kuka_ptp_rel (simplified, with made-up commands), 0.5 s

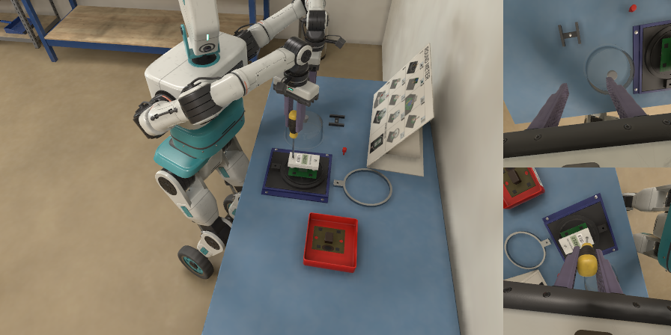R joints 128 9 -99 85 -53 91 -9, 395 13 234, 0 0 -100, -99 13 0, 29. L joints 125 67 -97 126 -63 102 -96, 320 270 181, 0 0 -100, 38 -92 0, 73. Torso joints 322. Base. Camera 829 -788 1057, -40 53 -75, 82 56 -5

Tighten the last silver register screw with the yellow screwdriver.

R: PTP_REL {A1 7.13, A2 -2.07, A3 -9.07, A4 -0.31, A5 8.46, A6 -5.34, A7 47.98}
R: GRIP(0.0)
L: PTP_REL {A1 0.03, A2 -0.07, A3 0.02, A4 -0.11, A5 0.05, A6 0.05, A7 -0.02}
